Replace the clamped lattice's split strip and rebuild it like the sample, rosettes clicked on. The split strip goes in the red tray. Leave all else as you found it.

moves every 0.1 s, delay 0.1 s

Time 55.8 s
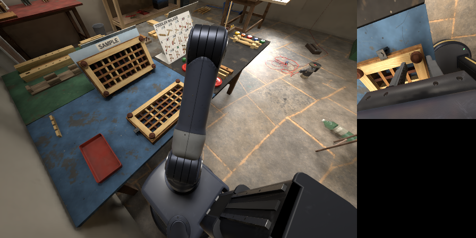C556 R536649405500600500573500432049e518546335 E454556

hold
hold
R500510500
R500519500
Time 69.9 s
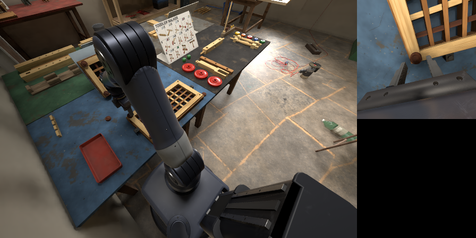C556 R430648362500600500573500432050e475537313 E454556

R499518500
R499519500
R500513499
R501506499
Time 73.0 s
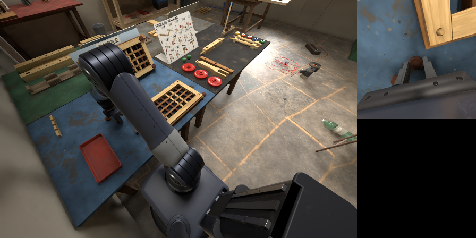C556 R410667360499600500573500432033e457551321 E454556

hold
hold
hold
R500497499
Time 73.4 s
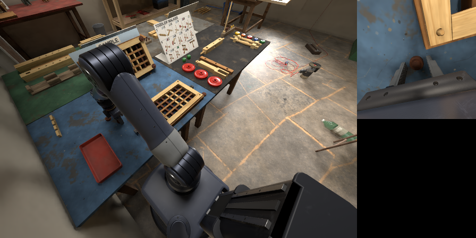C556 R410667360500600500573500432050e457551321 E454556

R500487499
R502476499
R506465497
R513459494
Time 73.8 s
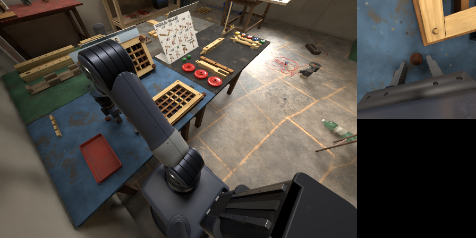C556 R410660360500600500573500432050e459548319 E454556

R525463487
R537474479
R544485475
R547494474
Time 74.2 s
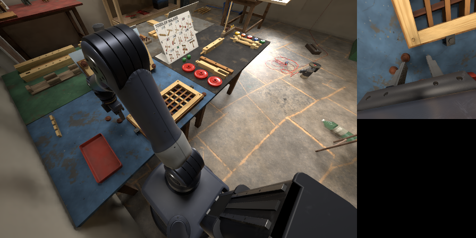C556 R422646353499600500573501432050e471538310 E454556

R548499474
R548499474
R548499473
R547500473
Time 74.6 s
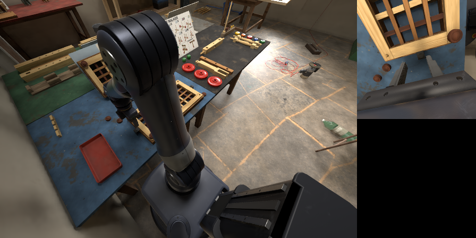C556 R443646342499600500573501432050e486530300 E454556

R547502474
R544506476
R532515483
R519522490
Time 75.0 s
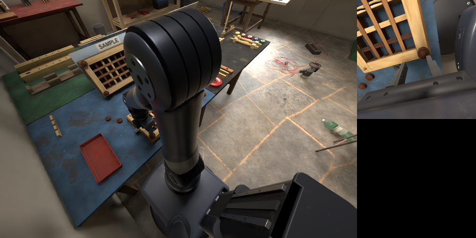C556 R462648331499600500573501432050e498526288 E454556

R508521496
R502515499
R500508500
hold
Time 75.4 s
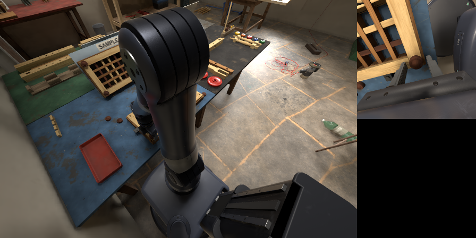C556 R465656329500600500573500432050e496527292 E454556

hold
R500499500500500500470
hold
hold
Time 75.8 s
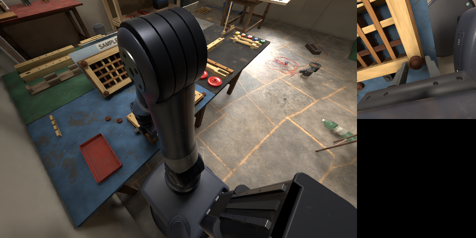C556 R465656329500600500573500432040e495527293 E454556

hold
hold
R501500500
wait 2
R501490500
R500481498
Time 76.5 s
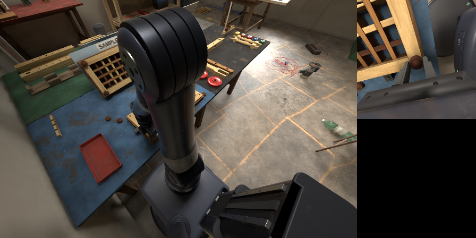C556 R465656329499600500573500432033e495527293 E454556

R493476491
R485480483
R476487474
R470496467
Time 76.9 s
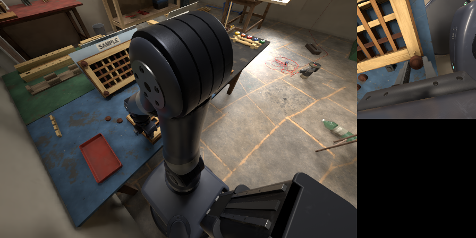C556 R462647325500600500573500432033e501526284 E454556

R469505465
R470513466
R477526474
R484536482
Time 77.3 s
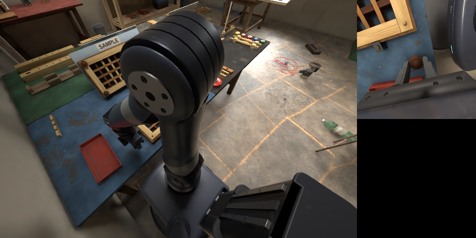C556 R449649310500600500573500432033e497526285 E454556

R492537491
R498531497500500501500
R500522500
R500513500
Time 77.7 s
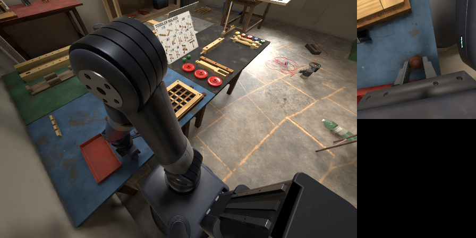C556 R444664305500600500573500432033e480530291 E454556

R501506500
hold
hold
hold
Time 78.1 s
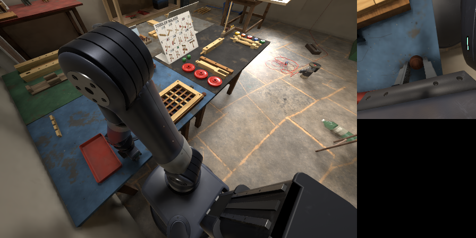C556 R444667305499600500573501432033e476531292 E454556

R501500500500500500517
hold
hold
hold
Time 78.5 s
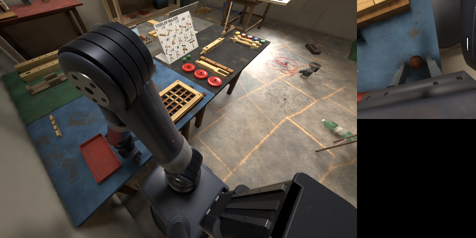C556 R444667305499600500573501432050e476531292 E454556

R500493500
R500481501
R504471505500500500495
R512465513
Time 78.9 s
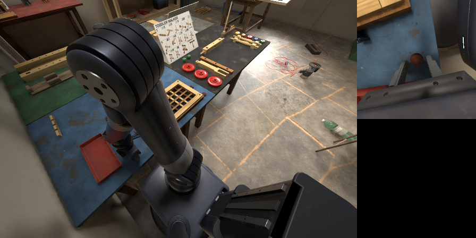C556 R444662306499600500573501432050e481530291 E454556

R522468524
R530480534
R535491539
R538498541
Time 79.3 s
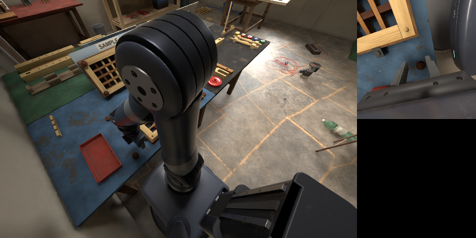C556 R454650317499600500573501432045e497526286 E454556

R539501541
R539501542
R537500541
R537500542
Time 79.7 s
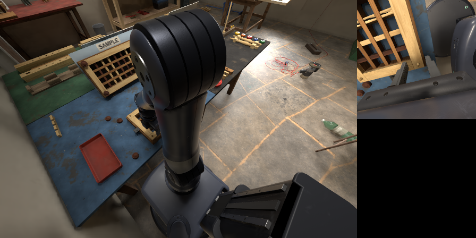C556 R471650335499600500573501432045e500526288 E454556

R538501542
R539501542
R538502541
R538503542
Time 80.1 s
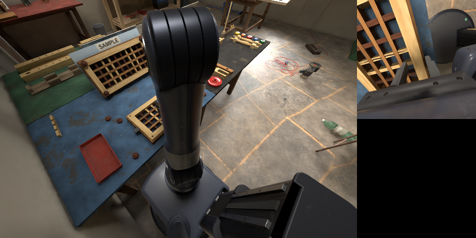C556 R488650353499600500573501432045e500527297 E454556

R533509537
R524517526
R515521515
R507519507
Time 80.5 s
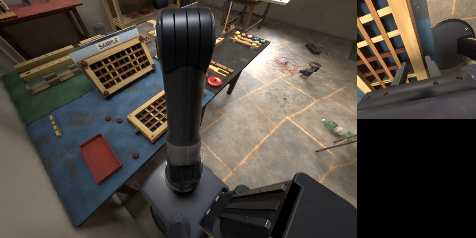C556 R500655366499600500573501432045e503531311 E454556

R501513502
hold
hold
hold
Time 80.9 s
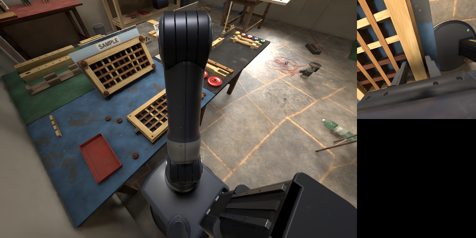C556 R501659367500600500573500432045e503533317 E454556

hold
hold
R499500499
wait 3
R500500500500500500473
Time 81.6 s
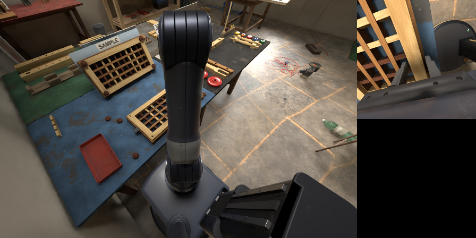C556 R501659367500600500573500432045e503533316 E454556

hold
hold
hold
hold
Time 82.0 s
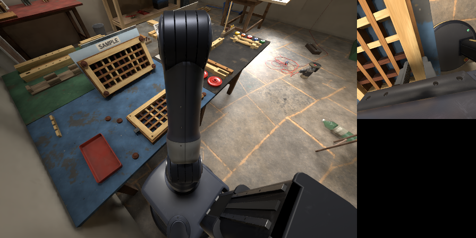C556 R501660367500600500573500432031e503533317 E454556

hold
R501494500
R501483500
R500481499
R500489499
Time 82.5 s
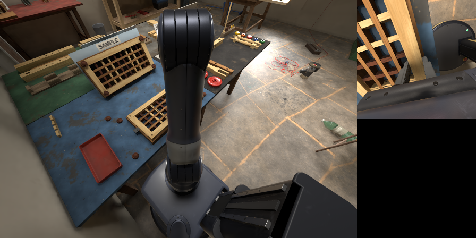C556 R501655367500600501573501432031e503532314 E454556

hold
hold
hold
R494491504
R485484509
